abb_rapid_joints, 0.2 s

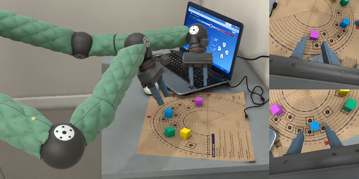R joints 68 27 -70 99 -137 101 87, 860 -60 71, 42 -20 -89, -43 -90 0, 54. L joints 62 16 -40 56 90 -87 110, 1008 48 65, -8 -75 -66, -99 11 0, 39. Torso joints 546. Camera 682 -1348 788, 5 88 -47, 100 -7 -2
T_ROB_R: MoveAbsJ [68.4,26.9,-70.4,99.2,-136.6,101.5,86.6], vmax, fine, tool0;
T_ROB_R: g_MoveTo 54.4;
T_ROB_L: MoveAbsJ [61.9,15.5,-40.2,55.9,89.6,-87.2,110.1], vmax, fine, tool0;
T_ROB_L: g_MoveTo 39.0;
Set_torso [545.6];

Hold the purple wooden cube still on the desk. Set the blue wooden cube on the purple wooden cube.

T_ROB_R: MoveAbsJ [68.2,27.1,-70.5,99.0,-136.8,101.1,86.5], vmax, fine, tool0;
T_ROB_L: MoveAbsJ [61.6,15.4,-40.2,55.9,89.5,-87.0,109.9], vmax, fine, tool0;
